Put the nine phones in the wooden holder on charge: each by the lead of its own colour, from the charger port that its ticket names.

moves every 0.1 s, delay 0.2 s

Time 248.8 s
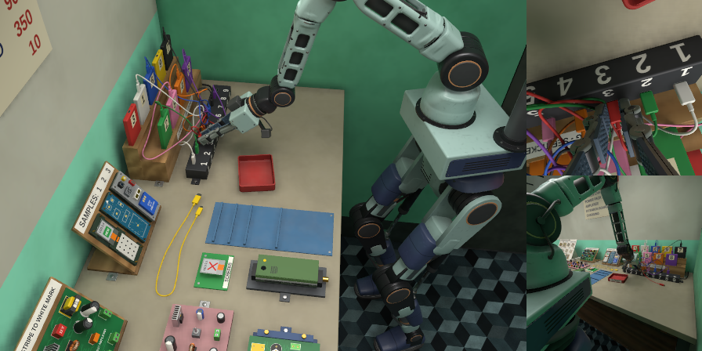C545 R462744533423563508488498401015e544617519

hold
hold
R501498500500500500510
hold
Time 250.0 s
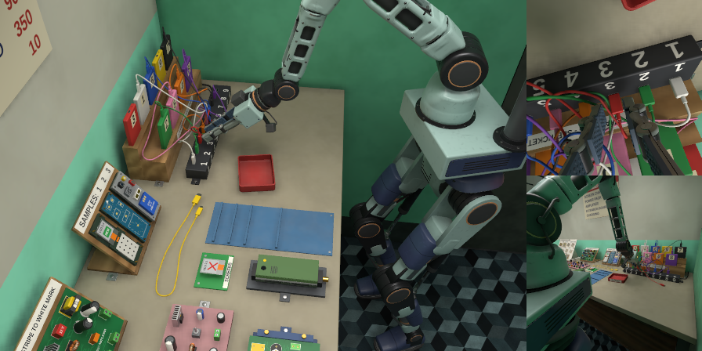C545 R466738533425566508489500401025e549610518

R517497525518483477500
R515501529520481475500
R514503531522480474500
R513504528523479474500
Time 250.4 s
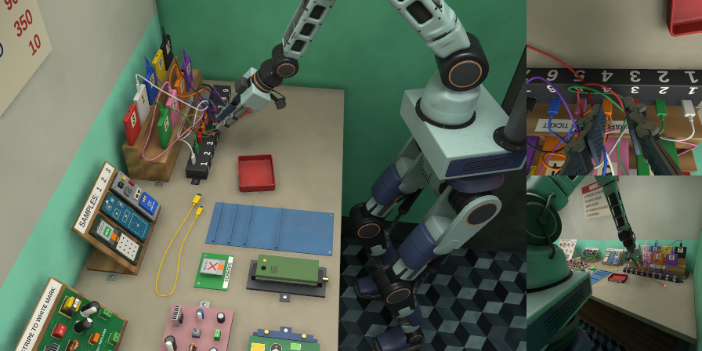C545 R475734540442581511511522403025e557601517

R514504526525479475500
R514504525525480476500
R514503527524480475500
R514504532523480473500
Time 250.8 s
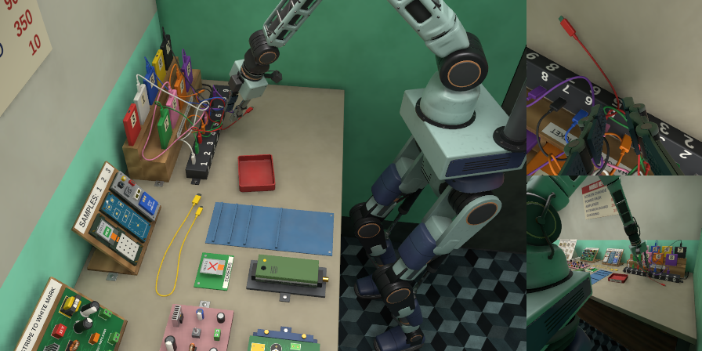C545 R481735552470591527551540424025e555603518

R515505536520481471500
R515507540516482470500
R513512538512485472500
R510518529508488476500
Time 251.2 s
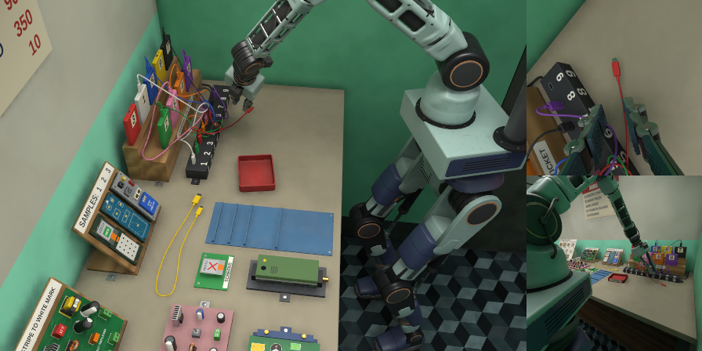C545 R488737565494586551585531457025e548611514

R507521518505492483500
R503522509503496492500
R501517503501498497500
R500509500
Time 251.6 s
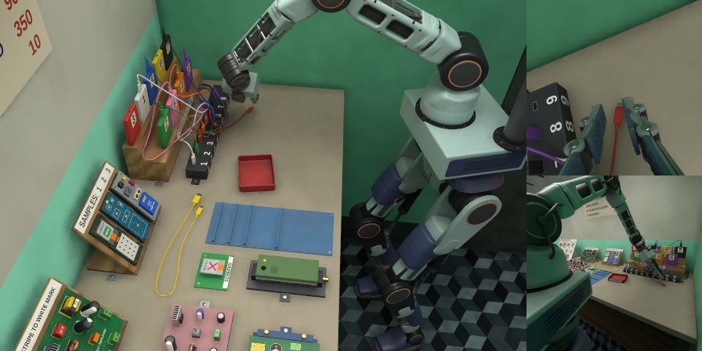C545 R492742578512578561597504476025e540624519

hold
hold
R500500500500501501500
R499501501500506501500
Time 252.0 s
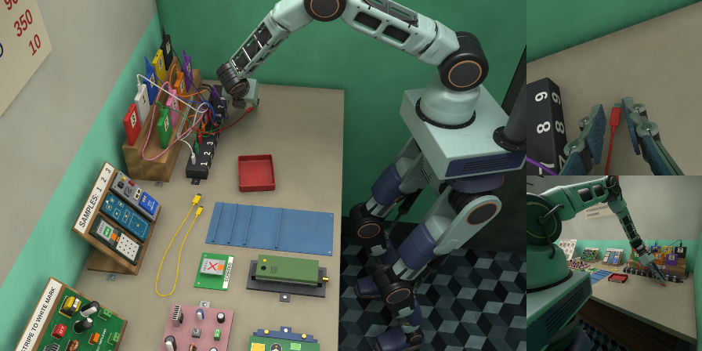C545 R492748579514577563598499478025e538628519

R497503501500512500500
R496505501500515500500
R497505501500514500500
R498504500500509501500
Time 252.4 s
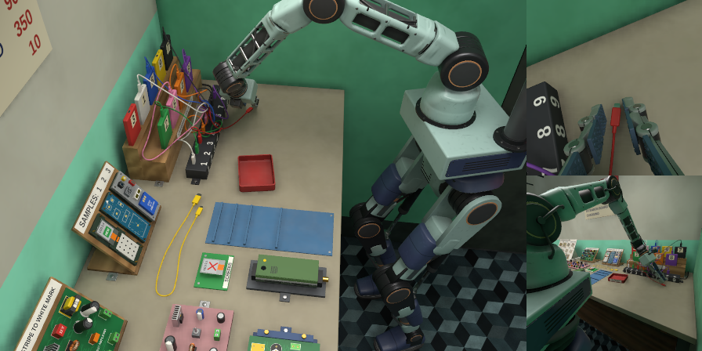C545 R492749580519577561595500470025e536631520

R499505500
R500506500
R500506500
R500505500
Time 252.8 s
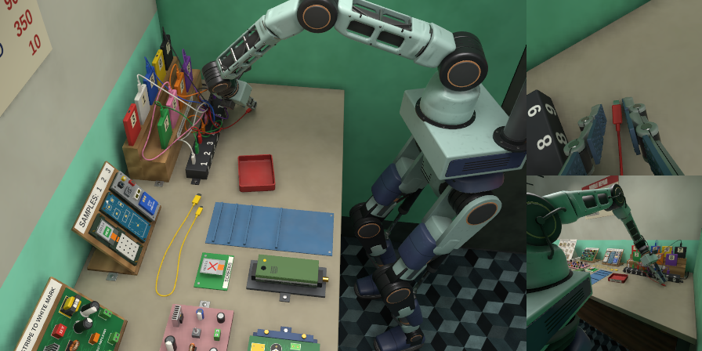C545 R491750580527577558590501457025e534638522

R500506500
R500506500
R500506500
R500500500
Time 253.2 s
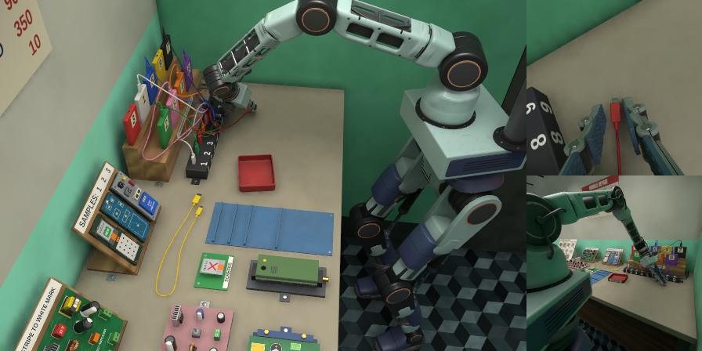C545 R491753580527577558590501457025e534639522

hold
hold
hold
hold
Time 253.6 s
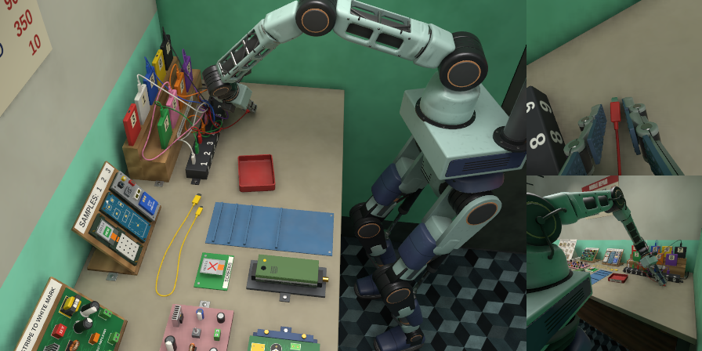C545 R491753580527577558590501457025e534640522

hold
R500501500500500499500
R500502500500500499475
R500503500
hold
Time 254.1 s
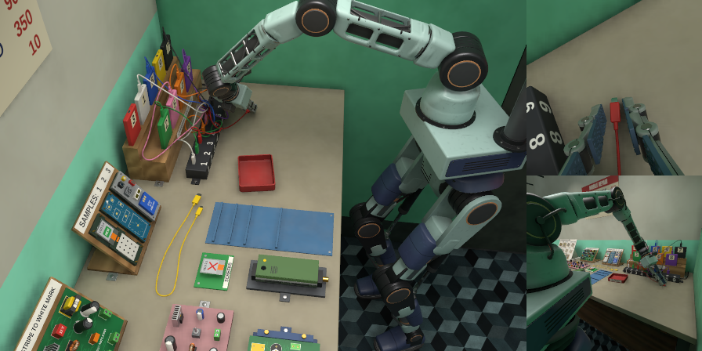C545 R491753580528577558590500457025e534640522

R499502501500499500500
hold
hold
R499501500
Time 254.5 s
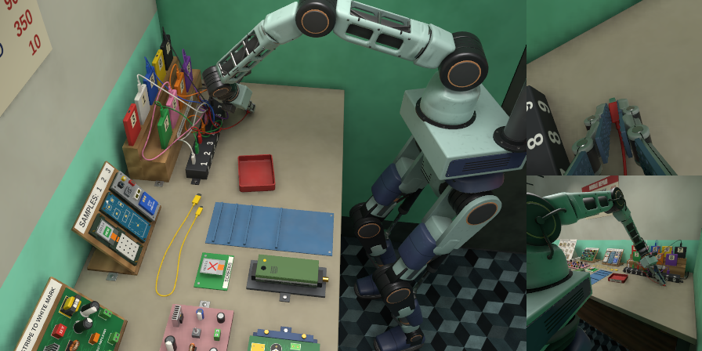C545 R491754580528576558590499457012e534640522

R499496500
R499490500
R500482500
R500479500
R500486500
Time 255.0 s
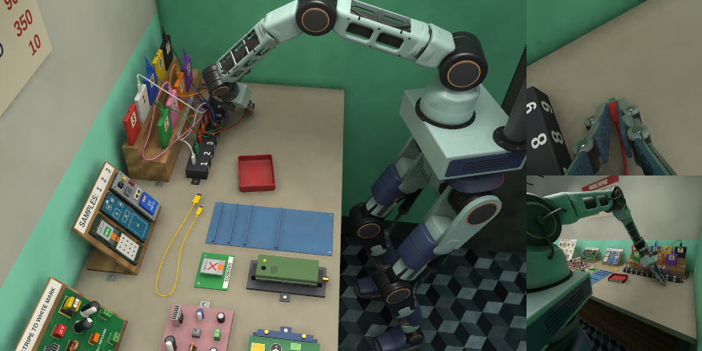C545 R491752580527577558591500458011e534639522

R500495500
hold
hold
R499491493500501501500
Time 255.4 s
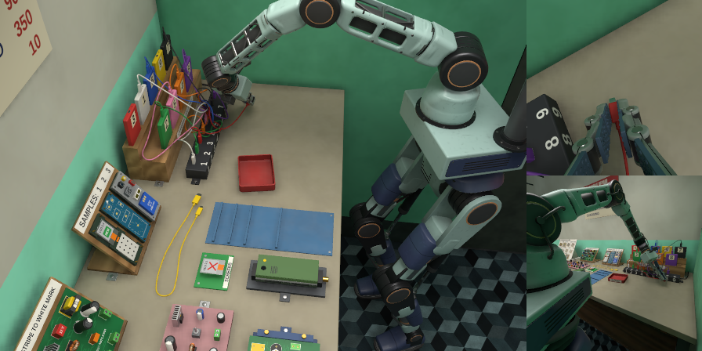C545 R491746580528577558591500458011e536634522

R497481485500502504500
R493472476499505509500
R490468471498507514500
R487466468497509517500
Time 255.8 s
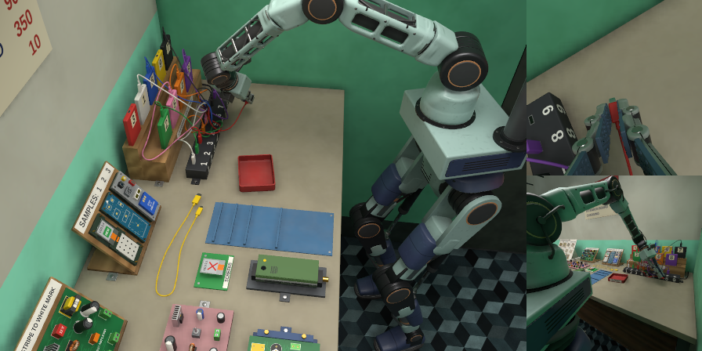C545 R490741575525578558590504456011e537631520

R486466468497510517500
R484467468495511518500
R483468469494511518500
R481467469493511519500
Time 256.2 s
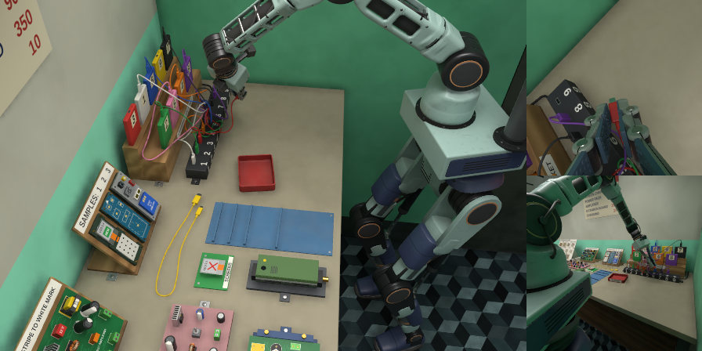C545 R484726562512584552579523444011e544616514

R480468469492511519500
R479469469491511520500
R478469469490511520500
R475469469488512520500
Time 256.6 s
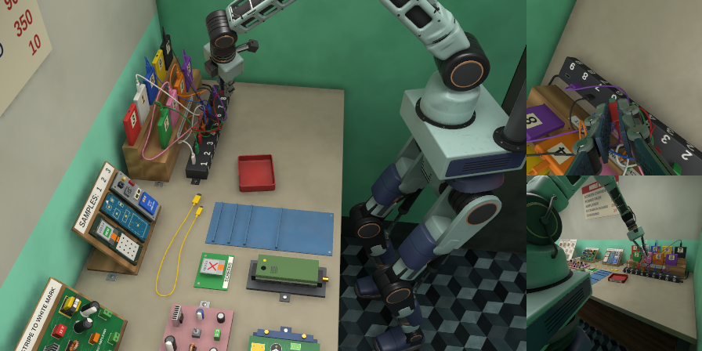C545 R476712548495591542560537429011e553604511

R473471470487512520500
R470473471487511521500
R468475472487511522500
R465479474486511521500
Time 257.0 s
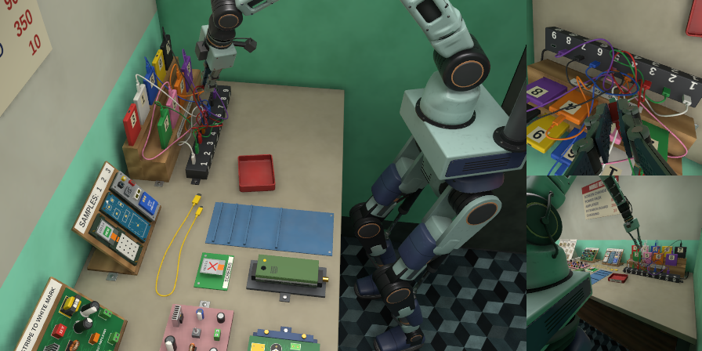C545 R465699535473592529533537413011e561597510

R464484477487510519500
R469489483490507515500
R477493488493504512500
R488496494496502507500
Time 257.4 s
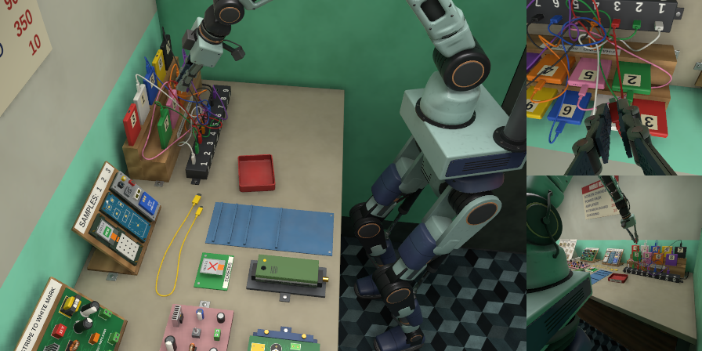C545 R450691525451585519509526404011e564595508

hold
hold
hold
R490499496497501504500
R479497491494503509500
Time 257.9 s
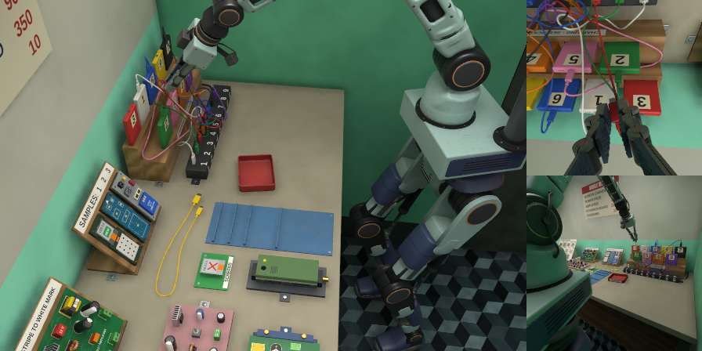C545 R445689523445582516504522403011e563595508

R469498488492505513500
R463501486491506515500
R461507486490506515500
R465512489491505514500
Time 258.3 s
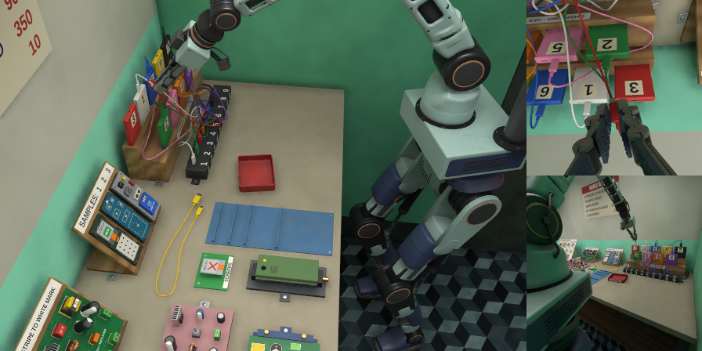C545 R437688520437576513498515401011e561597507

R475516493494503510500
R485516497497501505500
R493510499
hold
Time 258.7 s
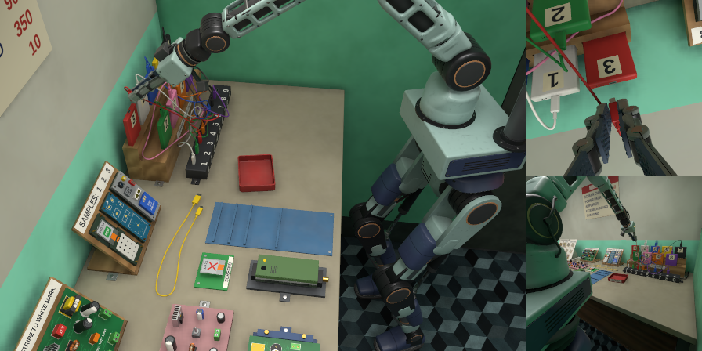C545 R423693515424565510489502401011e553606503

R501500500
hold
R500502500
R499505500499500500500
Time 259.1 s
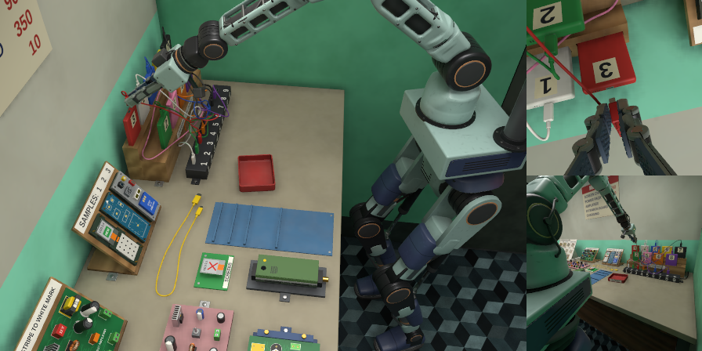C545 R421696515423564509488500401011e551608503

R499509501498500500500
R499508501
R500506500
R501505500500500499500
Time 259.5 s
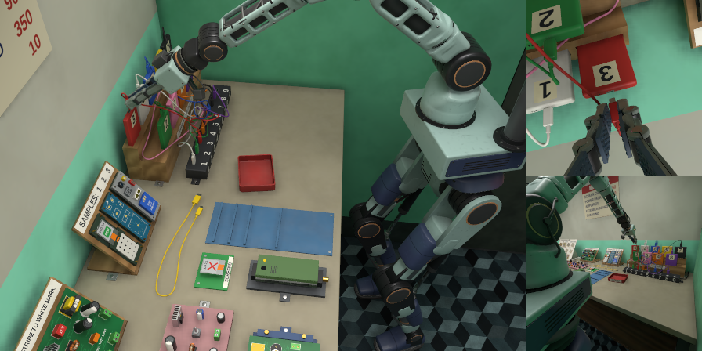C545 R421698515424564508488499401011e550609504

R501505500
R500506500
R500508500
R501511500
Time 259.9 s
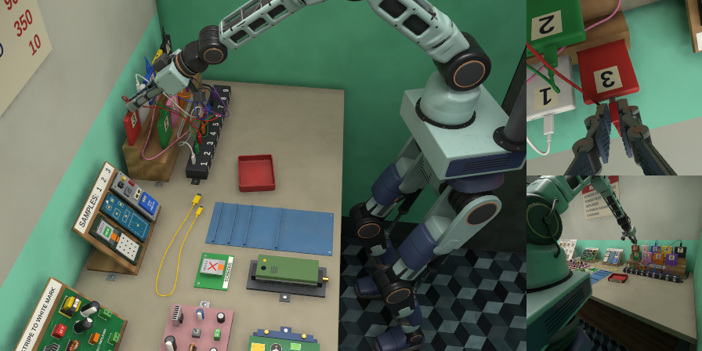C545 R421700515424564508488499401011e549609504

R502515500
R502517500
R502518500
R501516500
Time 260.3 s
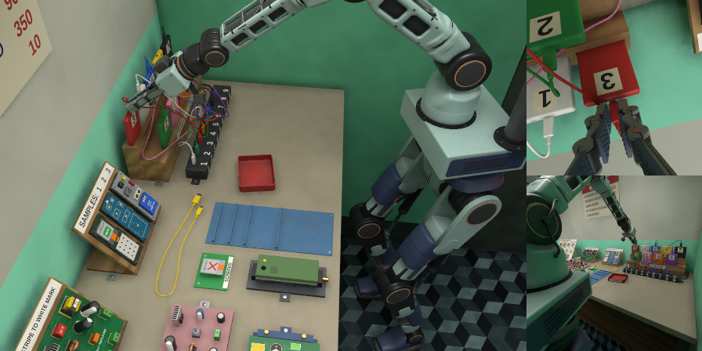C545 R421701515422562508489498401011e549610504

R502517500
hold
R502516500
R501513500
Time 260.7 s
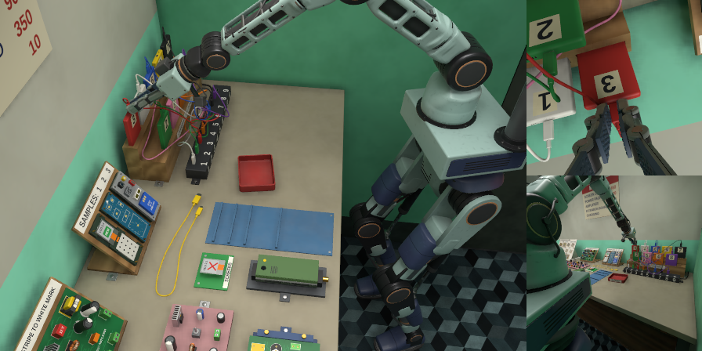C545 R421702515422562508489498401011e548611503

R501508500
R501505500
R500502500
R500501500
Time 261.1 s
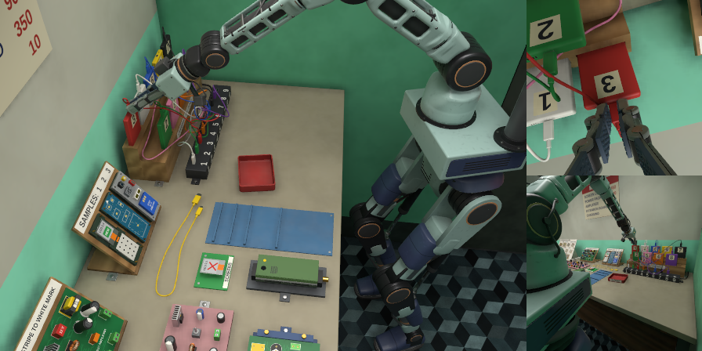C545 R421702515423563508488499401011e548611503

hold
R500500500
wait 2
R500501500500500500510
hold
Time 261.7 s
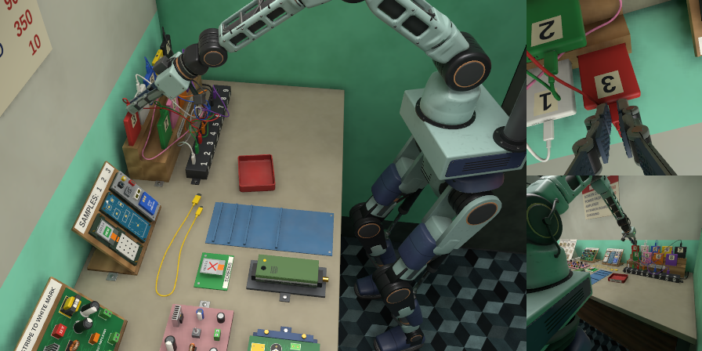C545 R421702515424564508488499401011e549610504

hold
hold
R504495500
R512487499501499499500
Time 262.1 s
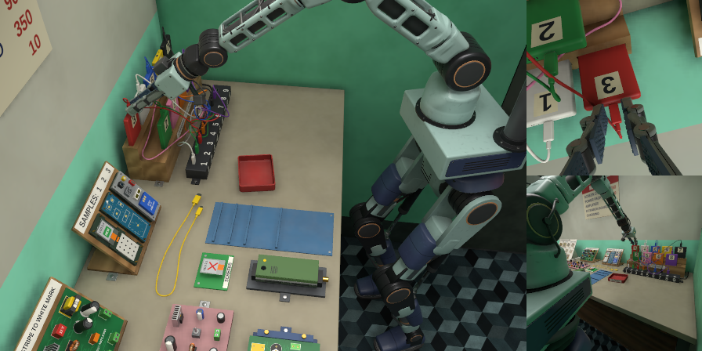C545 R421702515424564508488499401022e548610504

R518482498505497497500
R520484496510495493500
R518493493515493488503
R514504491521489482503
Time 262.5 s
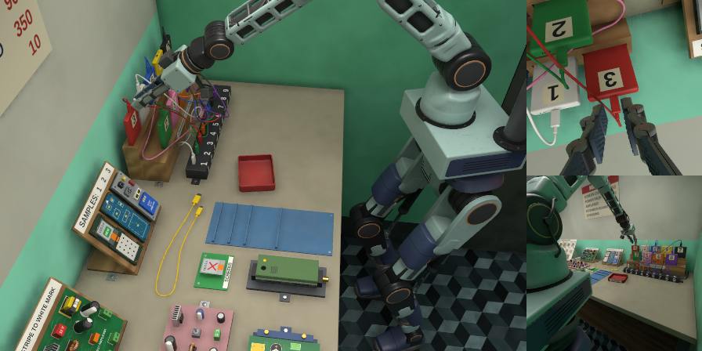C545 R427696514426566509492504400022e553605503

R511514489524486477503
R509522486525483474500
R510524481524479473503
R512525475522477472500
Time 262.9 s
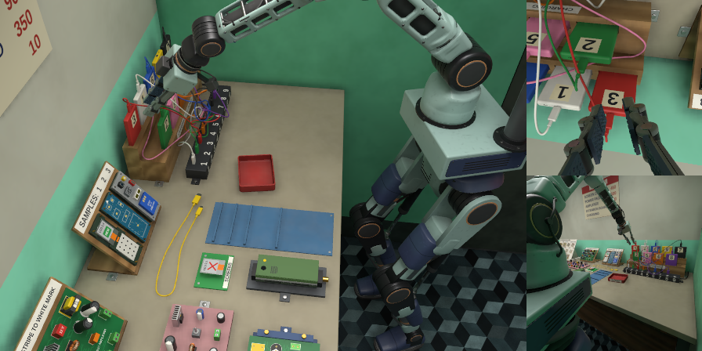C545 R433699510444581520515533407025e553606498

R516524470521474471503
R520524466519471471500
R525527464517469471500
R529532462517467471500
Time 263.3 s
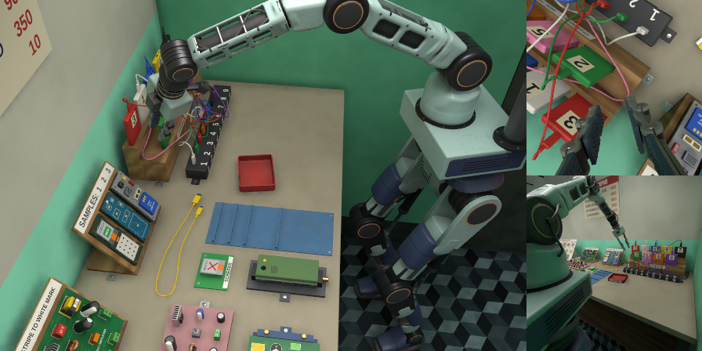C545 R438709499471590532563543435031e543621493

R531540467518468473504
R532547474519470477500
R528550483517475482500
R523550490515480485500
